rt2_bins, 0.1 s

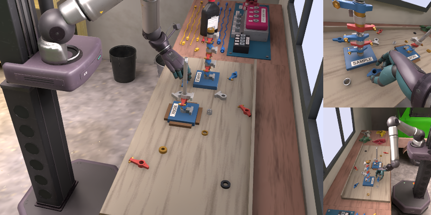R 435 321 61, 25 28 -93, 75 -66 0, 23, tips 15 20 124, 15 73 125, 6 44 74, -10 40 66, -22 39 60. Base. Camera 661 -987 864, -20 78 -59, 97 24 0

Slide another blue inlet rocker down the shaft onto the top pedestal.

0 128 128 124 128 128 128 212 128 130 128 128 126 128 128 128 128 128 128 128 128 128 128 128 128 128
